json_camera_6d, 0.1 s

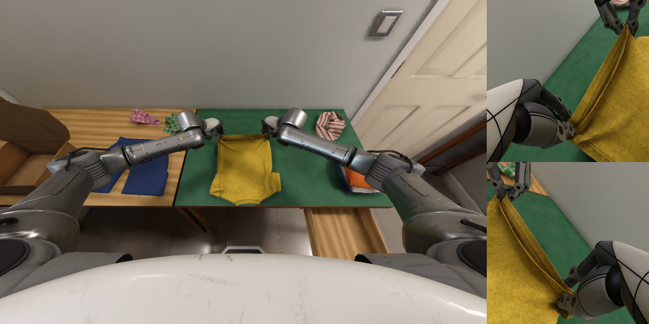R 118 -136 845, -4 49 87, -53 -75 40, 0, tips 18 48 134, 28 58 137, 3 50 134, -11 49 130. L -131 -125 839, 5 49 87, -53 75 -40, 0, tips 21 -62 130, 25 -74 136, 6 -69 133, -11 -68 131. Base. Head 0 56. Camera 1496, 0 -55 -83
{"right": {"position": [0.118, -0.136, 0.845], "rotation": [-0.849, 0.442, -0.291, -0.527, -0.751, 0.398], "gripper": 0.000, "thumb": [0.018, 0.048, 0.134], "index": [0.028, 0.058, 0.137], "middle": [0.003, 0.050, 0.134], "ring": [-0.011, 0.049, 0.130]}, "left": {"position": [-0.131, -0.125, 0.839], "rotation": [0.847, 0.440, -0.298, -0.529, 0.751, -0.396], "gripper": 0.000, "thumb": [0.021, -0.062, 0.130], "index": [0.025, -0.074, 0.136], "middle": [0.006, -0.069, 0.133], "ring": [-0.011, -0.068, 0.131]}, "base": [0.000, 0.000, 0.000], "head": [0.002, 0.978]}

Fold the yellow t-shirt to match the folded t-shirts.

{"right": {"position": [0.118, -0.136, 0.844], "rotation": [-0.849, 0.442, -0.290, -0.527, -0.751, 0.398], "gripper": 0.000, "thumb": [0.023, 0.083, 0.115], "index": [0.019, 0.031, 0.124], "middle": [0.006, 0.041, 0.128], "ring": [-0.011, 0.052, 0.131]}, "left": {"position": [-0.131, -0.125, 0.839], "rotation": [0.847, 0.440, -0.297, -0.528, 0.751, -0.395], "gripper": 0.000, "thumb": [0.023, -0.085, 0.116], "index": [0.022, -0.052, 0.128], "middle": [0.006, -0.065, 0.132], "ring": [-0.011, -0.068, 0.131]}, "base": [0.037, 0.000, -0.001], "head": [0.003, 0.978]}
